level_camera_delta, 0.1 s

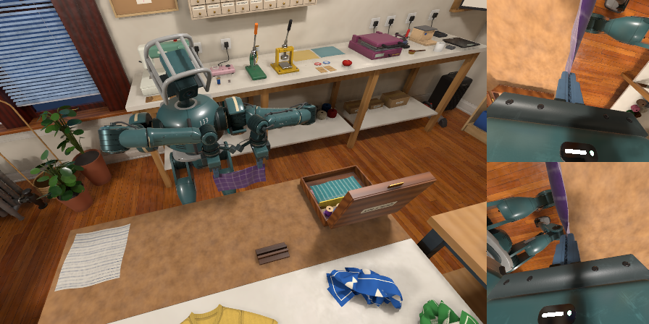R -158 699 662, 0 100 0, 24 -1 -97, 2. L 28 693 701, 2 100 0, -23 0 97, 2. Base. Camera 864, -4 69 72, 100 6 0

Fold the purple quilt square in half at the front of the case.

R500500500500500500503 L500500500500500500503 B500526500
